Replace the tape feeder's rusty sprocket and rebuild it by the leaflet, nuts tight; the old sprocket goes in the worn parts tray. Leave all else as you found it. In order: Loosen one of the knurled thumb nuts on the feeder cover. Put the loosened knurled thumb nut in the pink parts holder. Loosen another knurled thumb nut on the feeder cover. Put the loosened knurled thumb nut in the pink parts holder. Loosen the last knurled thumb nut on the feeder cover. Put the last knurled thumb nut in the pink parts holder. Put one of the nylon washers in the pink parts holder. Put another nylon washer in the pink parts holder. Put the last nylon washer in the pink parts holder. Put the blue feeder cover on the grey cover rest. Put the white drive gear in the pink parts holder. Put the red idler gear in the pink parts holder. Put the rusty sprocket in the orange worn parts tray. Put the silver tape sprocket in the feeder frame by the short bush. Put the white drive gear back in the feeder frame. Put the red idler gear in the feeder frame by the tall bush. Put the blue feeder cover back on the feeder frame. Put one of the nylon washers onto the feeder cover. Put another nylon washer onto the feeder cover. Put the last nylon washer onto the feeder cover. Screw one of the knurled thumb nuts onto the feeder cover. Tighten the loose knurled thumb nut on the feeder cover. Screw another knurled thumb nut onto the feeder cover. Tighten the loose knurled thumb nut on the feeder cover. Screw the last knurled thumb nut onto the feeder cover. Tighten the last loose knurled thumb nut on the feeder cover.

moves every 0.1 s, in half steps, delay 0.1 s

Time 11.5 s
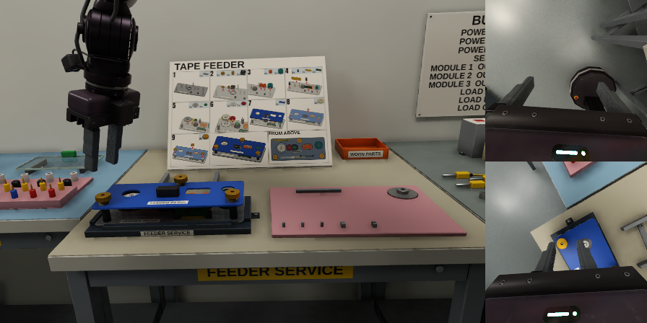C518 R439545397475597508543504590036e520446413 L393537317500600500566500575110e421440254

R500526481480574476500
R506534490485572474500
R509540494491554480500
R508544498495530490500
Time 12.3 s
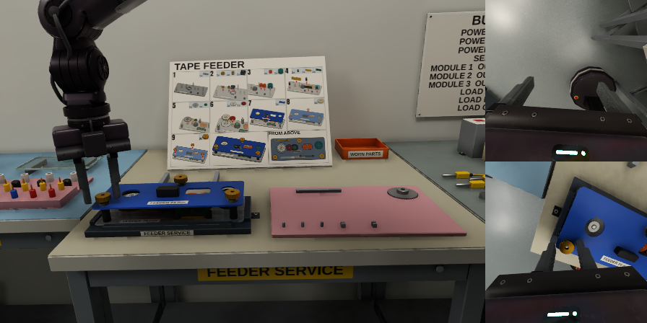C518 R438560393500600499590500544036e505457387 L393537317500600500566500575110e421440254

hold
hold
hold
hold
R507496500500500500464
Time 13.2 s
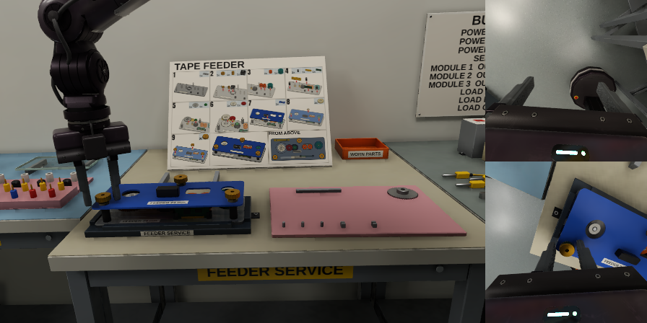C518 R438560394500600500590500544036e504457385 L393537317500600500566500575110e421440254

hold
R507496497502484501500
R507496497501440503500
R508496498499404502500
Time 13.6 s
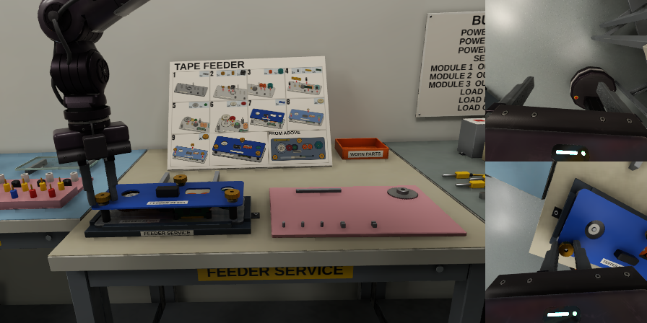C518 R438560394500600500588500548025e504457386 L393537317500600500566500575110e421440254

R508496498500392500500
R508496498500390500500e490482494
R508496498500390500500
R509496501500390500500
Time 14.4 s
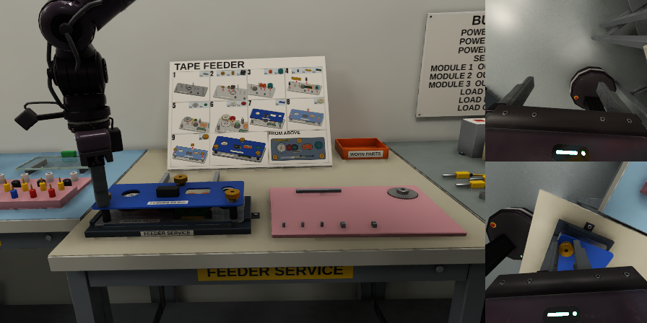C518 R438560393500600500448500585025e503451389 L393538317500600500566500575110e421440254

R508496503502390501500e498506492
R508496503502390501500e496506491
R508496503502390501500e496506491
R505494503502390501500e496504491
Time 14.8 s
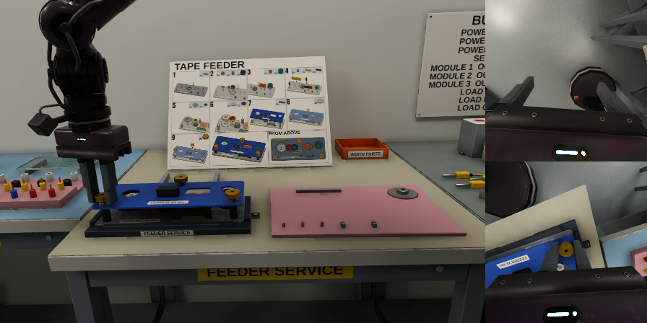C518 R439560393500600500402500519025e503451389 L393537317500600500566500575110e421440254

R505494503502392501500
R505494503500392500500e497500489
R503494502500390500500e500508488
R503494502501390503500e498510492
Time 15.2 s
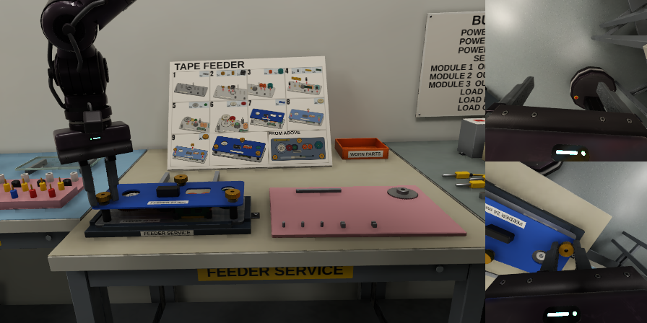C518 R439560393501600500420500441025e503450389 L393537317500600500566500575110e421440254

R503494502501390503500
R503494502501390503500e496502491
R502494501500390500500
R503494499500390500500e496502491
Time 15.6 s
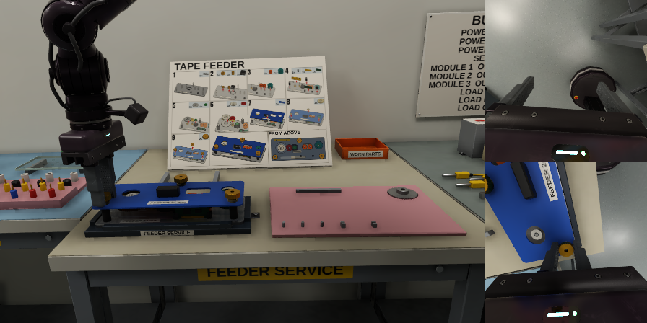C518 R439560393500600500490500400025e503450389 L393537317500600500566500575110e421440254

R503494499499390502500e499506497
R504494498499390502500e500506496
R504494498499390502500e498504492
R504494498500406500500
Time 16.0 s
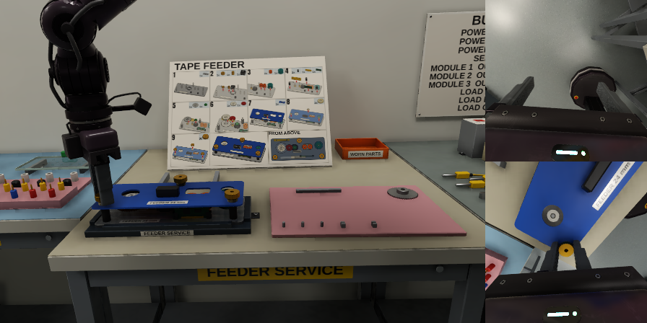C518 R439560394500600500567500426025e503450389 L393537317500600500566500575110e421440254

R506494499500450500500
R507494497500486500500
hold
hold
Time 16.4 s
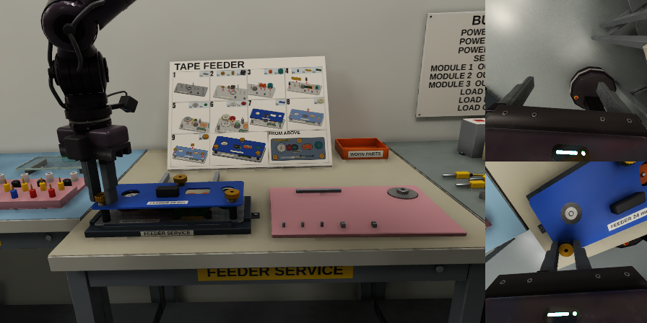C518 R439560394500600500592500461025e503449389 L393538317500600500566500575110e421440254

R507494497500500500510
R507494497500500500507
hold
hold
hold
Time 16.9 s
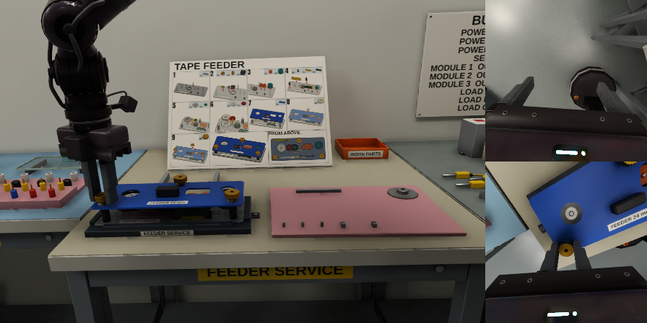C518 R439560393500600500592500461030e503449389 L393537317500600500566500575110e421440254

hold
R506498501500518500500
R506500501499560502500
R506500501499596502500
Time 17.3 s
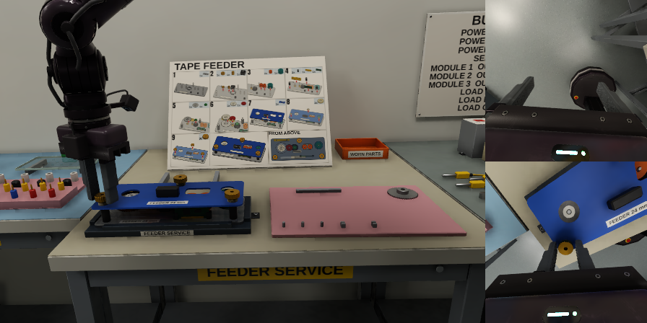C518 R438560393500600500587500451032e503449389 L393537317500600500566500575110e421440254

R507498500500608500500
R507496500500608500500
R508498498500608500500
R507498500500608500500
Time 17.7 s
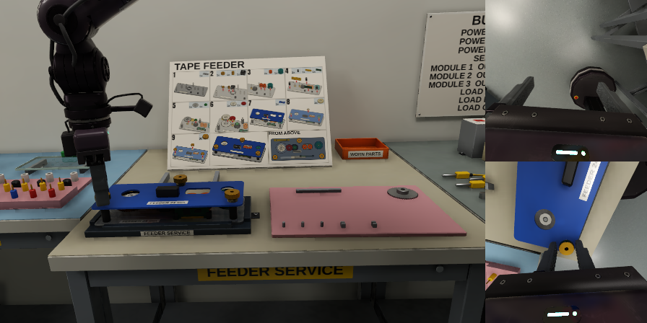C518 R438560393500600500524500403032e504453389 L393537317500600500566500575110e421440254

R507498497500608500500
R507496500500610500500
R508496498500608500500
R507498500500608500500
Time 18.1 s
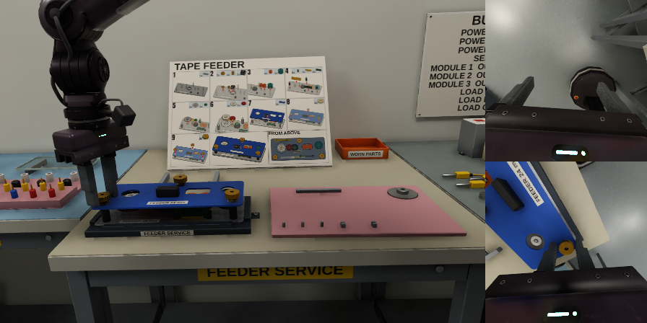C518 R438560393500600500444500417032e505457387 L393537317500600500566500575110e421440254

R508498498500608500500
R508496498500610500500
R508496498500608500500
R507496500502608501500
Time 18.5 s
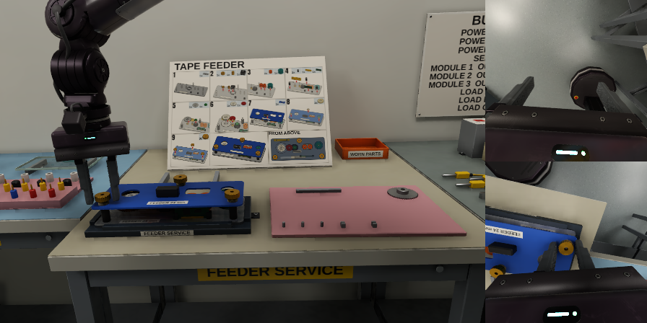C518 R438560393500600500401500485032e506459387 L393537317500600500566500575110e421440254

R507496500502608501500
R507496500499610502500
R507496500499610502500
R507498497500608500500
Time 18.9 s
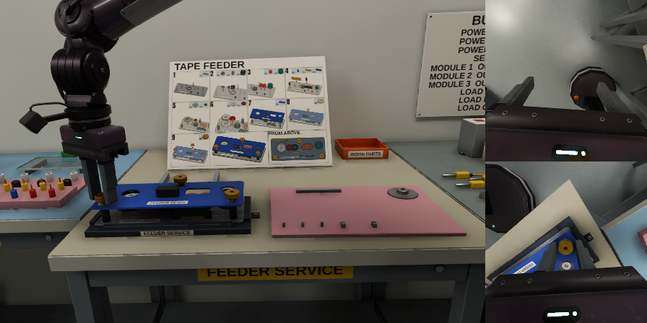C518 R439560394500600500422500563032e508462388 L393537317500600500566500575110e421440254

R506496499500608500500
R507496497500608500500
R507498500500608500500
R507498500500610500500
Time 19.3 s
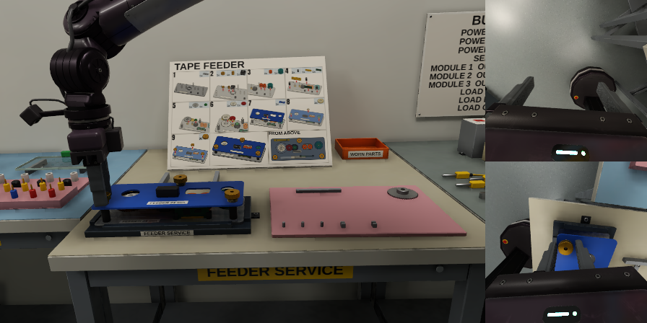C518 R438560393500600500493500600032e510465388 L393537317500600500566500575110e421440254

R507496500500610500500
R506496499499608502500
R506498499501608503500
R506498499500592500500
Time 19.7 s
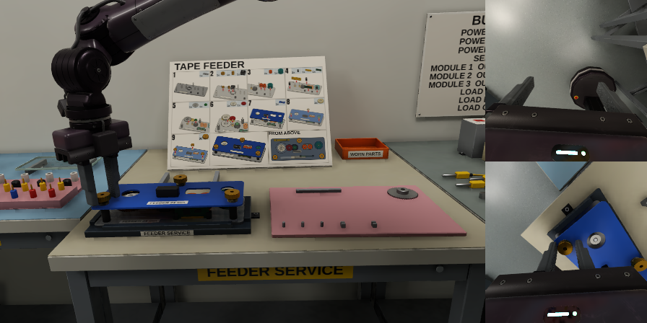C518 R439560393500600500569500572032e513469388 L393537317500600500566500575110e421440254

R506498499500550500500
hold
hold
R504496500
hold
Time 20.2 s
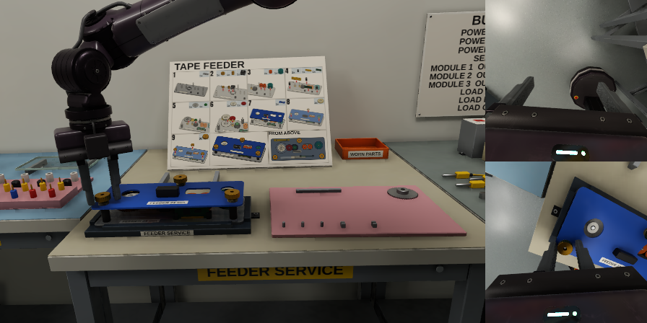C518 R439560393500600500589500546032e514472388 L393537317500600500566500575110e421440254

hold
R506496499
hold
R507496500
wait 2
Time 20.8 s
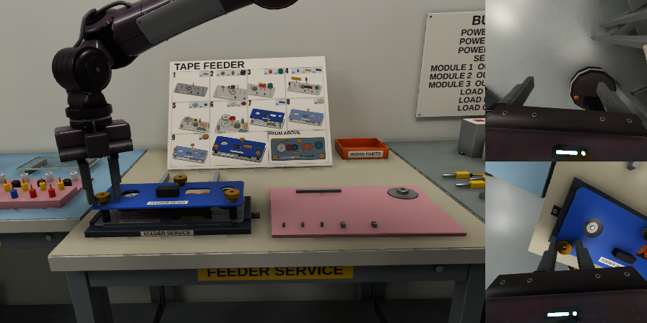C518 R439560393500600500588500547032e515472388 L393537317500600500566500575110e421440254

R501500498
R499500497
R501498498
hold
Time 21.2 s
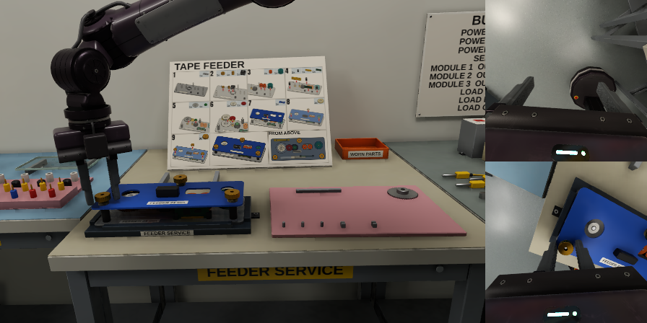C518 R438560393500600500588500547032e514471387 L393537317500600500566500575110e421440254

hold
R504498500500500500468
hold
R504496498
hold
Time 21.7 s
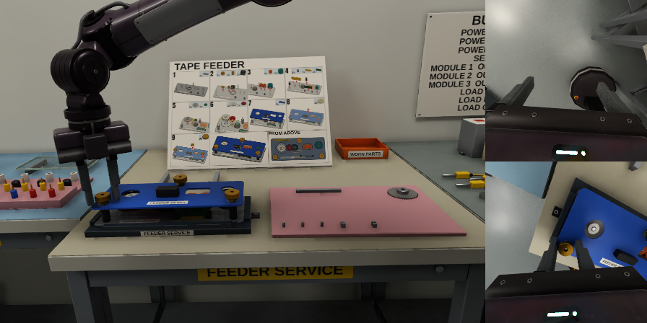C518 R438560393500600500588500547032e514471387 L393537317500600500566500575110e421440254

hold
hold
R506496499499494502500
R506496499499458502500
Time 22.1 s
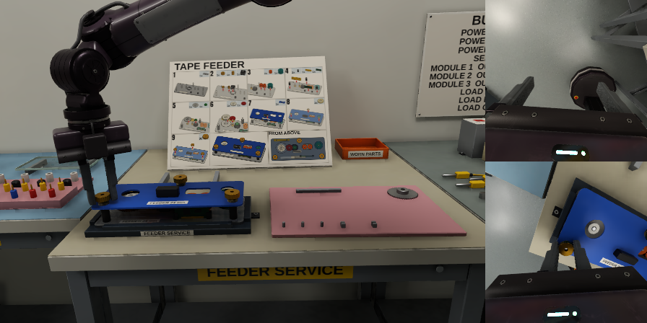C518 R438560393500600500589500547024e514471387 L393537317500600500566500575110e421440254

R506496499500418500500
R506496499500402500500
R506496499500398500500
R506496499500398500500
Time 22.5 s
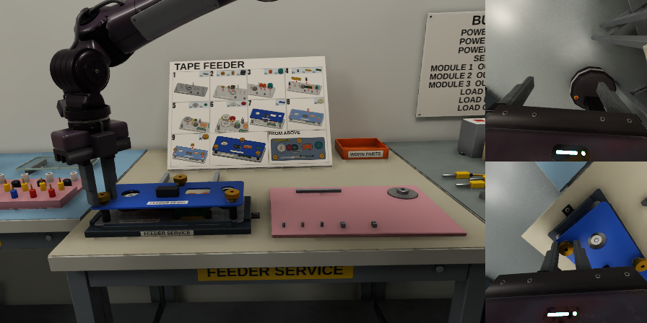C518 R438560393500600500555500584024e512468388 L393537317500600500566500575110e421440254

R507496500500398500500
R507496500500398500500
R507496500500400500500
R507496500500400500500
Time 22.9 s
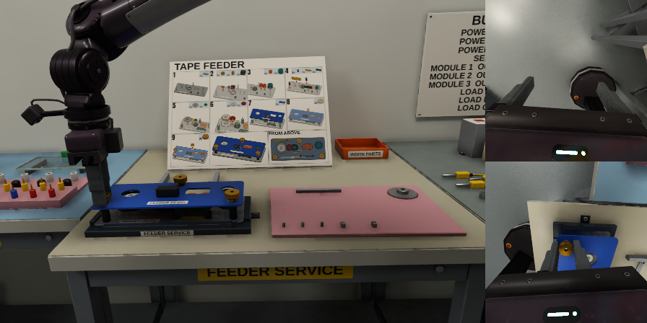C518 R438560393500600500489500599024e510465388 L393537317500600500566500575110e421440254

R507496500500398500500
R506496501500398500500
R506496501500398500500
R506496501502398501500
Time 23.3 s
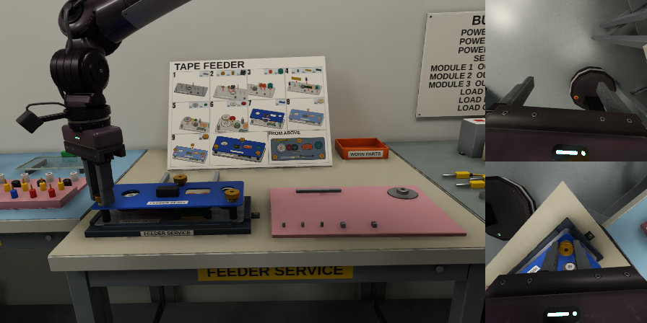C518 R438560393500600500423500564024e508463388 L393537317500600500566500575110e421440254

R506496501502398501500
R506496501500398500500
R506494501502398501500
R506494501502398501500
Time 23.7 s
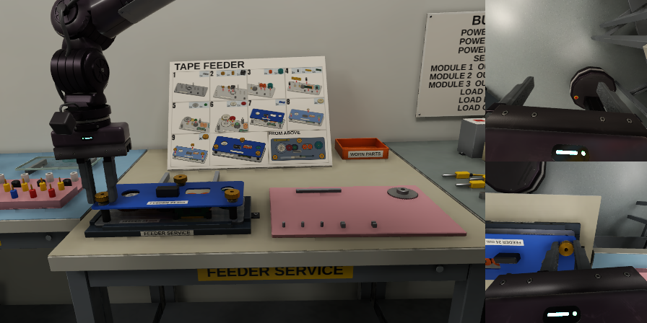C518 R438560393500600499402500482024e507460387 L393537317500600500566500575110e421440254

R507494500500400500500
R506494499500400500500
R506494499502398501500
R506494499501398503500e490484501
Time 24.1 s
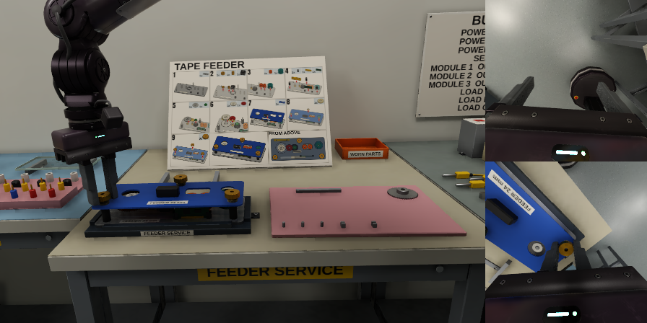C518 R439560393500600500442500419024e506458387 L393537317500600500566500575110e421440254

R506494499500398500500
R506494499500398500500
R506494499500398500500
R506494499500398500500
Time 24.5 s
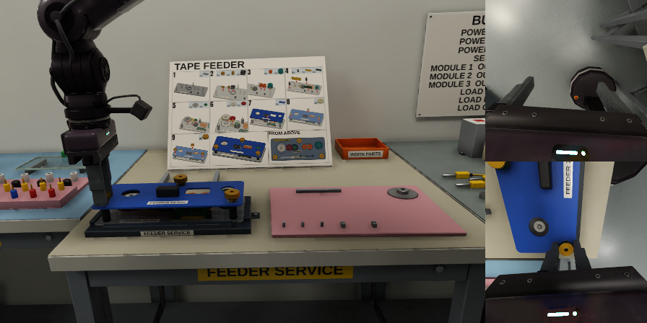C518 R439560393500600500516500401024e504455388 L393537317500600500566500575110e421440254

R506494499499406502500
R507494497499442502500
R506494499500480500500
hold
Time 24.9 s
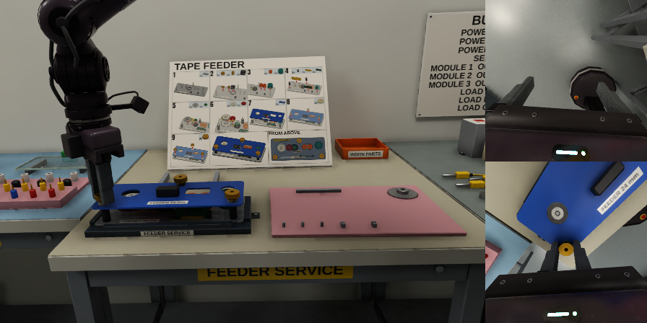C518 R439560393500600500571500430024e504452389 L393538317500600500566500575110e421440254

hold
R507494500500500500510
R507494500500500500508
hold
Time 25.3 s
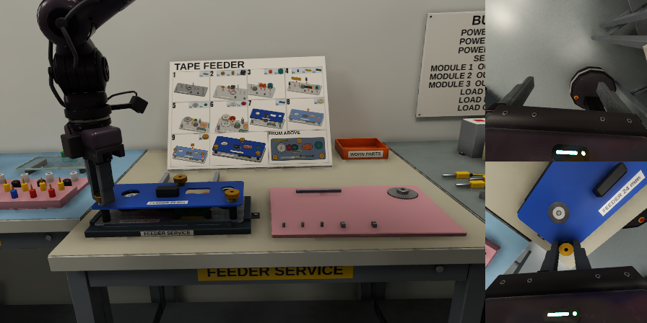C518 R439560393500600500573500431024e504452389 L393537317500600500566500575110e421440254

hold
R508498498500508500500
R508498498500544500500
R508498498500584500500
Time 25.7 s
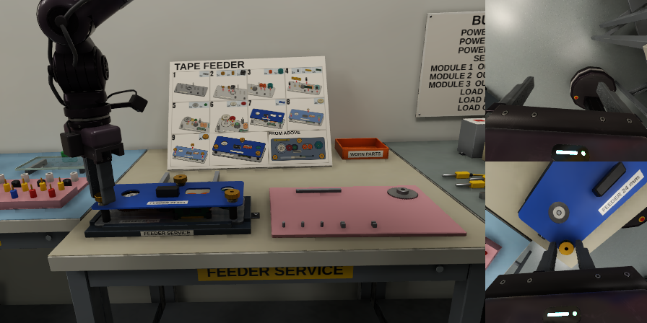C518 R438559393500600500571500429032e504452389 L393537317500600500566500575110e421440254

R507498500500602500500
R507498500500604500500
R507498500500604500500
R507498500500604500500
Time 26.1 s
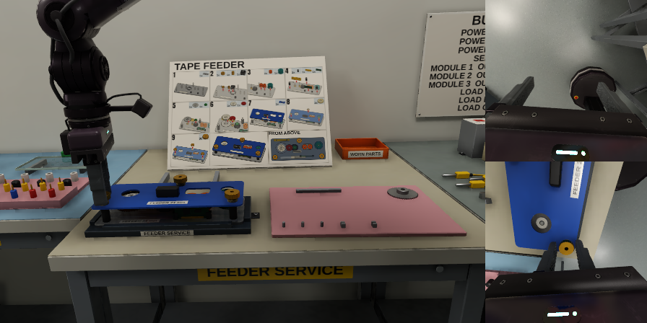C518 R438559393500600500508500400032e505455388 L393537317500600500566500575110e421440254

R508498498500604500500
R508496498502604501500
R508496498500604500500
R507496500500604500500
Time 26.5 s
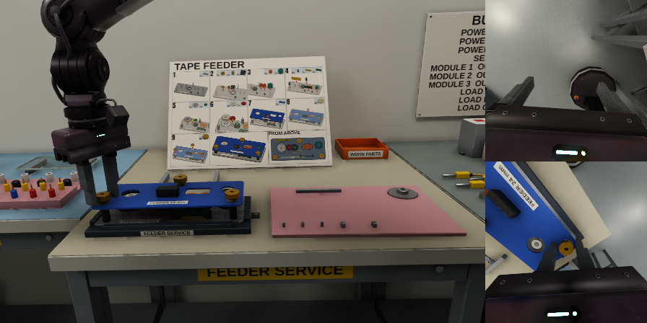C518 R438560393500600500435500424032e506458388 L393537317500600500566500575110e421440254

R508498498500604500500
R507496500500604500500
R507496500500604500500
R508498498500604500500
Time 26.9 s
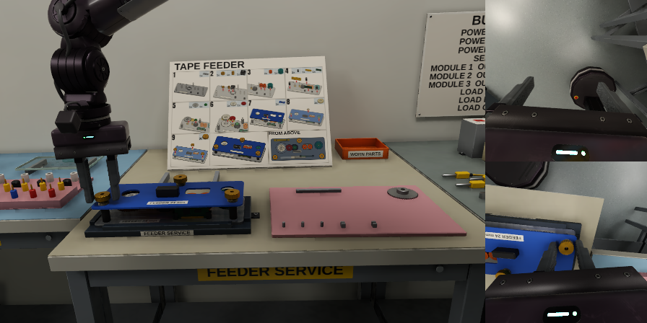C518 R438560393500600500400500494032e507460387 L393537317500600500566500575110e421440254

R507496500502604501500
R506496499502604501500
R507496497499604502500
R507496500499604502500
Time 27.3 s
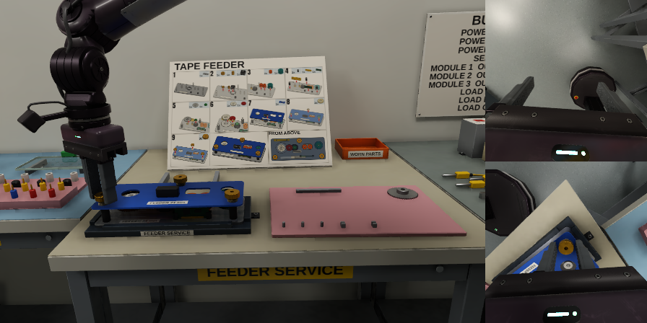C518 R439560393500600500426500567032e509463388 L393537317500600500566500575110e421440254

R507498500500604500500
R506498499500606500500
R507498497500604500500
R506496499500604500500
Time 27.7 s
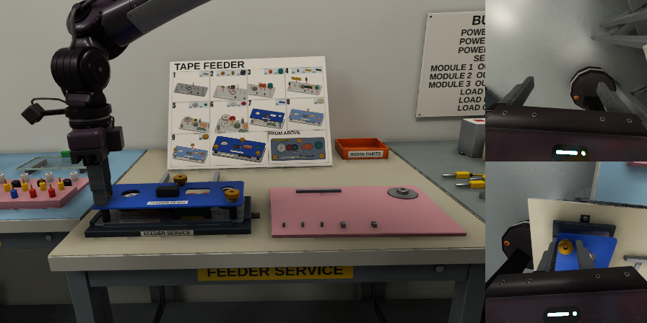C518 R439560393500600500496500600032e511466389 L393537317500600500566500575110e421440254

R506496499499604502500
R504496500499604502500e502510497
R507498500500604500500
R506498499500598500500
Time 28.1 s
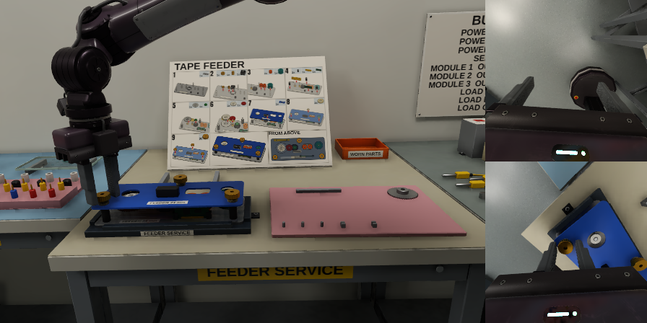C518 R439559393500600500561500579032e514470389 L393537317500600500566500575110e421440254

R506498499500560500500
R504496500500520500500
hold
hold
